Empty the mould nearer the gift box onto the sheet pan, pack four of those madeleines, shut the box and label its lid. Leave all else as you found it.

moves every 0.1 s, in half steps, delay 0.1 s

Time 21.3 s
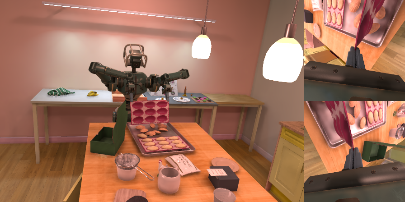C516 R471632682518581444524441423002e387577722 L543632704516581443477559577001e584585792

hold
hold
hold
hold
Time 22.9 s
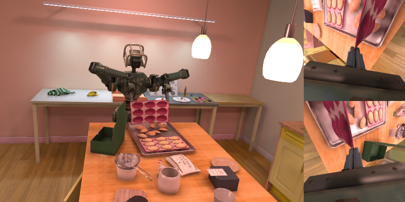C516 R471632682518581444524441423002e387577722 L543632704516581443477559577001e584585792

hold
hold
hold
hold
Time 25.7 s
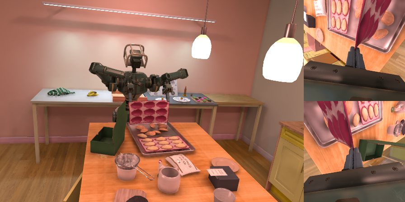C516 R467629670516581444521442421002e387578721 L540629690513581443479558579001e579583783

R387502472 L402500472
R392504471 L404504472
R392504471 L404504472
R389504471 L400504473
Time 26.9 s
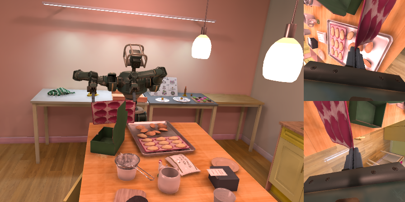C516 R399630652516581443520441422002e346600742 L473629672514581443480559578001e527579750

R441560485497502502500 L444556486496500498500
R466576500496502501500 L470574499
R483578517496502501500 L488578514496498498500
R487572534 L492574530
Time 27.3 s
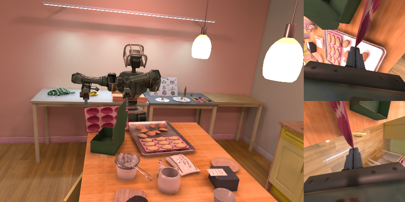C516 R389642651517579442520439423002e342607747 L462642670514580441480561577001e514586746

R485566545 L490568544
R484562550 L489564550
R485562552501502502500 L488564552
R484564550504502502500 L490564551503500500500e490508497
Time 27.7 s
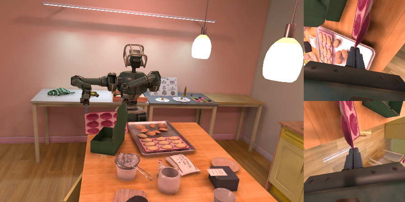C516 R387656661516579441520439424002e337615755 L459656679515579440480561576001e514588745

R485564548 L489566547506500501500
R489562540504500502500 L489564540
R490560531504500502500 L491560533506498501500e500544486
R493552522504502502500 L495554523e506550484
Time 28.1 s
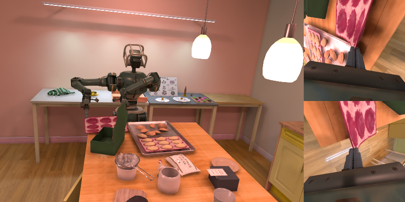C516 R384669670515581443520441422002e334621764 L456669689514580442480560578001e512591744

R495544513504502502500 L498546514504500499500e504544488
R496526508 L499528508e503526493
hold
hold
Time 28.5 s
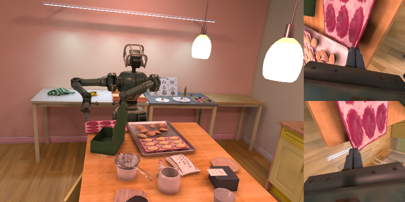C516 R384677673515582444520442421002e333622765 L456677691514582444480558579001e513600741

hold
R499500498500500500539 L500500500500500500539
hold
hold
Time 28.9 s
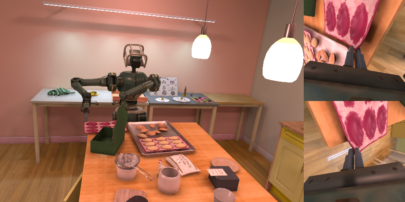C516 R383677673515582444520442421009e333622766 L456677691514582444480558579011e513600741

hold
hold
hold
hold
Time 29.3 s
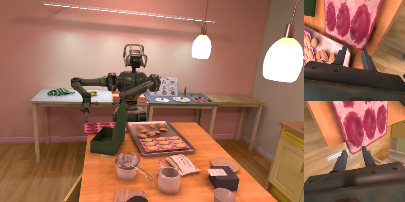C516 R383677673514582444520442421041e333622766 L456677692514582444480558579040e513600741

L500500500
R500496503 L500496503501500502517
R497476517 L498474518
R498456528502506499517 L504450534501500502500
R512456528505522489500 L535444539507502510500
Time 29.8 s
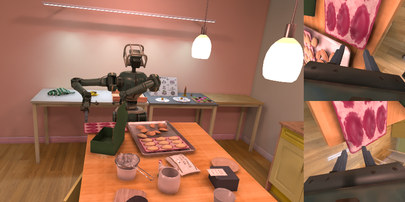C516 R383675674514582444520442421041e333623767 L456675693514582445479557579056e514599742

R531468520508540480500 L568452538512504516500
R542478512510548476500 L586458532513504522500
R545482508510550476500 L589458533515504524500
R543484509510552476500 L589458533515504521500
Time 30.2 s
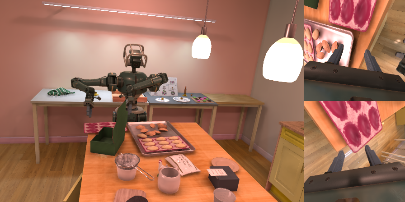C516 R388667679511583445492446416058e333622767 L468664701503587450475549583057e535591746

R541484510510552476500 L590458534515506521500e627496565
R544482510510552476500 L590458534515506524500e623502577
R544482510509552474500 L590458534515504524500
R544484510509552474500 L589456533515504521500
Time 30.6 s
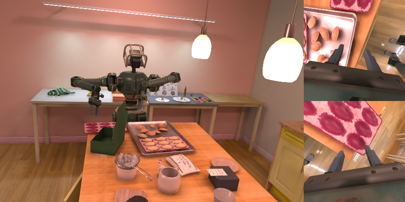C516 R398664681506586449451457424058e336617757 L487654709486590460471535589057e563590760

R542484512510552476500 L589458533515506521500
R543482509510550476500 L589458535515506521500
R544484510509550474500 L589456535516504523500
R544484510509552474500e525470463 L589456533516504523500
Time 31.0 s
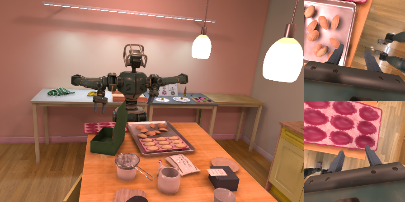C516 R408660684503588453419475447058e341611747 L507644717469590470470521593057e583596779

R544484510510552476500 L589456533515506521500
R543482509510552476500 L590454534513506522500
R544484510509552474500 L582458533513504522500
R544484510509550474500 L549474521509502513500
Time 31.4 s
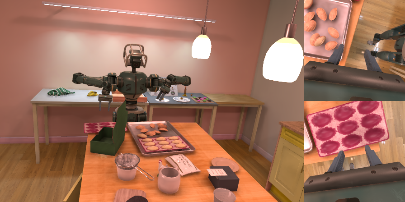C516 R417656686503591459402495481058e347605739 L527634724453586481471506596057e592603797

R546482509509550474500 L516492506
R545482508509552474500e529474475
R543484509510552476500
R546482509510550476500
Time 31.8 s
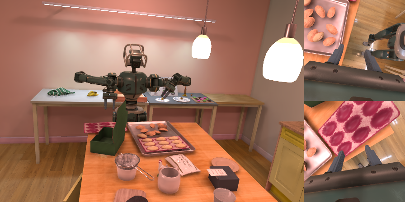C516 R427652689506593464403514520058e353601733 L533631727447584484472500596057e593604801

R544484510510546476500
R526490506506530484500
hold
hold
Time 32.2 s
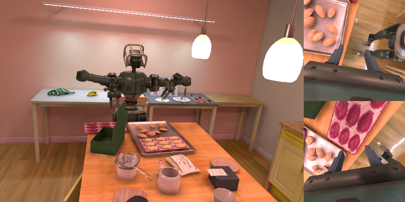C516 R436649691510594467418526551058e358598729 L533631727448584484472500596057e593604801

R500500500
B501500501
B504499508
B510499520
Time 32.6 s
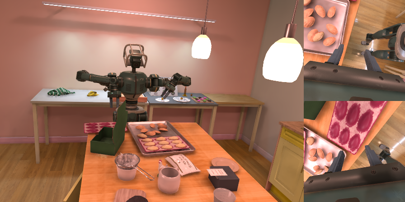C516 R436649690510594467418526551058e358598729 L533631727448584484472500596057e593604801

B517498535
B524498548
B529498559
B533498566
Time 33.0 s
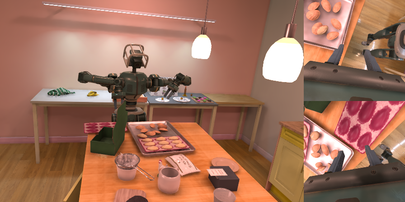C516 R449649682513594468413527542058e368598713 L542631728450584479462500593057e595604807

B535497571
B535497572
B534498570
B532498564
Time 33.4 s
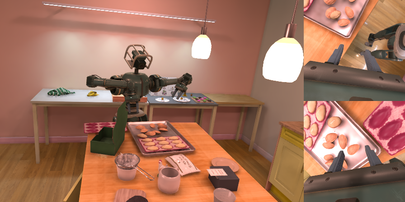C516 R481649668519594472406526523058e395598681 L562631732455584469444500583057e597604821

B528498556
B522498546
B516499534
B509499519
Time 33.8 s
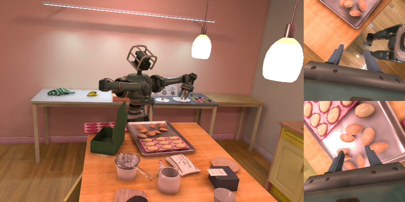C516 R510649662524594476404526506058e422598659 L578631739461584462430500571057e597604833

hold
hold
R497518524512502506500 B500500500
R501538546525504512500
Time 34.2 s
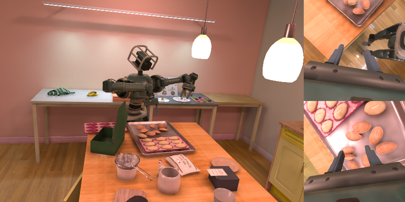C516 R515649661525594477404526503058e428598656 L581631741462584460428500569057e596604835

R504546554529504514500
R501544553529504514500
R499542554529504514500
R499542554529504514500
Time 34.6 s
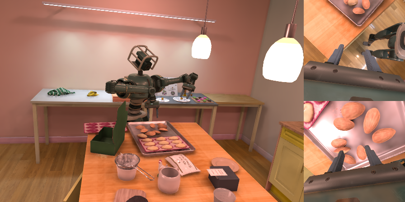C516 R515658672515599496402515510058e434600654 L581631741463584460427500569057e596604835

R501544553530504515500
R500540549529504514500
R499524530517502507500
R500506510
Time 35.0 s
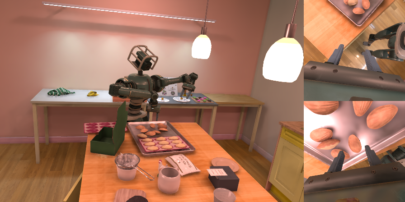C516 R515668684504598517401501515058e441604652 L581631741463584460427500569057e596604835

hold
hold
R501524504500488500500
R503546508500476500500
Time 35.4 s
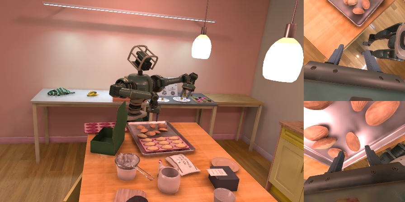C516 R515668685503598520401500515058e442604652 L581631741463584460427500569057e596604835

R502550506500482500500e518516497
R501544502500492500500e514510500
R498542501
R499536498
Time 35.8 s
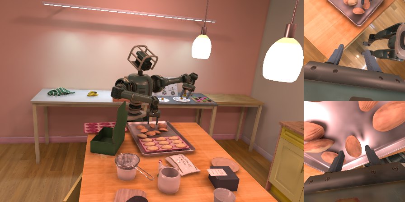C516 R515678686500598520400500503058e445608652 L581631741463584460427500569057e596604835

R500520500
R500508500
hold
R500502500500500500475
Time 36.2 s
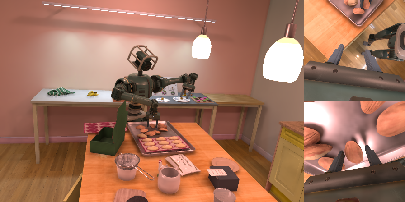C516 R515683686501598520400500503057e446610652 L581631741463584460427500569057e596604835

hold
hold
hold
hold
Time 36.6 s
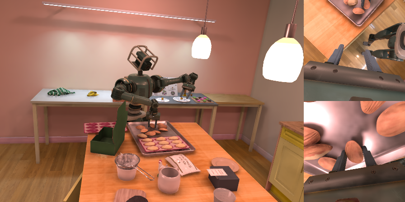C516 R515683686501598520400501503038e446610652 L581631741463584460427500569057e596604835

R498502501500500500497
hold
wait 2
R500498500
R500490500
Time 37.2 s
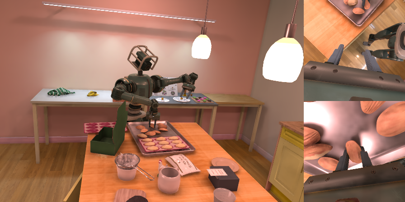C516 R515683686501598520400501503030e446610652 L581631741463584460427500569057e596604835

R500468500500500500503
R500450500
R500444500
R500448500500500500497
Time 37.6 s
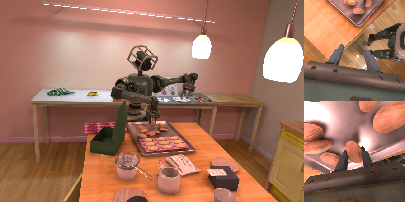C516 R515677686501598520400501503033e445607652 L581631741463584460427500569057e596604835

R500468500
R500490500
hold
hold
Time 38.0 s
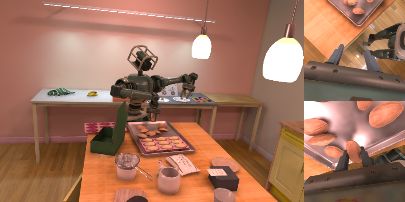C516 R515670686501598520400500503031e443605652 L581631741463584460427500569057e596604835

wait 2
R497460485496502501500
R493422466491506501500
R487420440486510500500e471466508
R482434419480514499500e464472508
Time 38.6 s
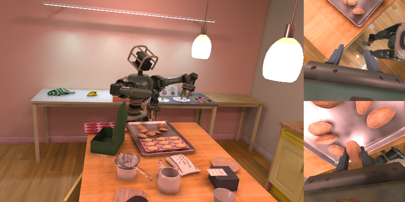C516 R515661682501599516400500505030e441601653 L581631741462584460427500569057e596604835

R481440408477516499500e465474510
R481440408477516499500
R483440409477514499500
R481440411477514499500
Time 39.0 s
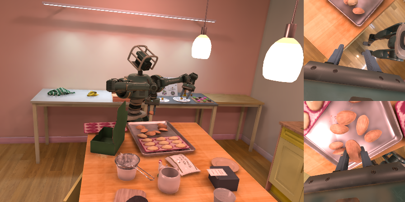C516 R511647663503600500401503516030e434596655 L581631741462584460427500569057e596604835

R481438411476516500500
R481438411476516500500
R481438411477516499500
R480438409477516499500
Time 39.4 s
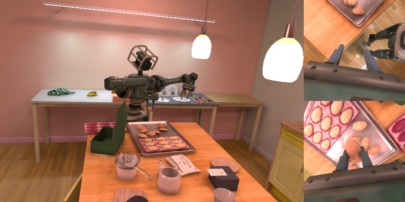C516 R507633644503598483404508526030e431593656 L581631741463584460427500569057e596604835

R480438409476514500500e501476509
R481438411476514500500
R481438411476516500500
R478438410477516499500
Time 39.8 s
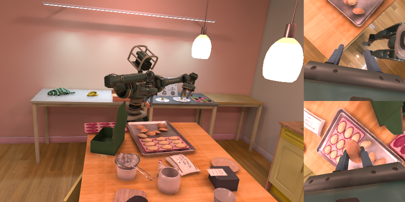C516 R502619624501594466408514536030e431588658 L581631741463584460427500569057e596604835

R475438410477516499500
R471438413476518497500
R459440421477522495500
R442444428477526492500
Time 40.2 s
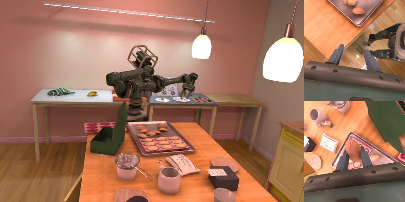C516 R497605604497587451413522545030e434585659 L581631741463584460427500569057e596604835

R423456447481530487500
R407468465486532483500e444506510
R399480485489532481500
R396490502492532479500
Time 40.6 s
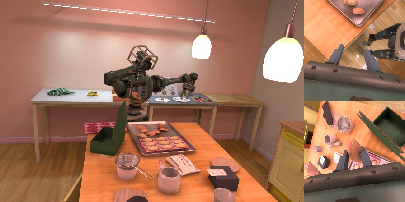C516 R481595592492580440428537558030e427585660 L581631741462584460427500569057e596604835

R395498511495532476500
R397500514495530476500
R397502517497530478500
R397504517498532477500
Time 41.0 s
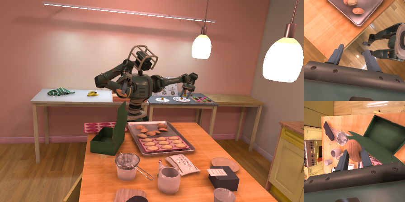C516 R457594593492578439451551571030e411593663 L581631741462584460427500569057e596604835

R400518512504532475500
R411538506509532474500
R439570497519528475500
R468592489525522477500
